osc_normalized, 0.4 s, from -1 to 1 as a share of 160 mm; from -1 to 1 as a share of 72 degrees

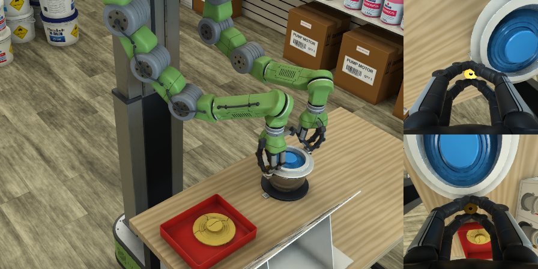R 521 42 975, 0 0 -100, 99 -14 0, 0, tips 19 -7 146, 18 4 146, -18 6 146, -18 -5 146. L 523 238 976, 0 0 -100, -52 -85 0, 0, tips 19 1 145, 18 -5 146, -18 -3 145, -18 5 146. Base. Camera 1319 -943 2049, -60 52 -60, 64 77 2

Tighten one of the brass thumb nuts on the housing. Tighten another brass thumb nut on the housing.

[0.000, 0.002, 0.027, 0.006, 0.002, 0.301, 0.74, -0.001, -0.102, 0.031, 0.000, 0.156, 0.044, 0.000, 0.144, 0.048, 0.000, -0.145, 0.044, -0.001, 0.003, 0.028, -0.002, 0.003, 0.317, 0.72, 0.001, 0.118, 0.018, 0.000, -0.125, 0.026, 0.000, -0.130, 0.031, 0.000, 0.124, 0.027, 0.000, 0.000, 0.000]
